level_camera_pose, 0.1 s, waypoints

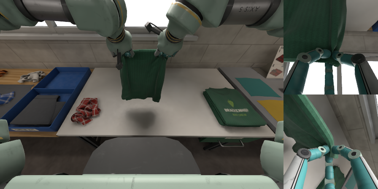R 102 205 440, 0 71 70, 85 -36 37, 4, tips 0 -11 146, 7 5 146, -11 1 147. L -79 205 440, 1 71 71, -86 37 -36, 5, tips 0 10 145, 11 -2 143, -5 -9 144. Base. Head 0 49. Camera 1467, 0 75 66, 100 0 0
R526551360500571570585464537004t500500500i500500500m500500500 L480551360501571571414537464005t500500500i500500500m500500500 B500500500 E500500

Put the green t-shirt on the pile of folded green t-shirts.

R526551360500571570585464537044t500531477i464477462m541481460 L481551360500571571414536464033t500471478i466515470m531523467 B493454500 E502500
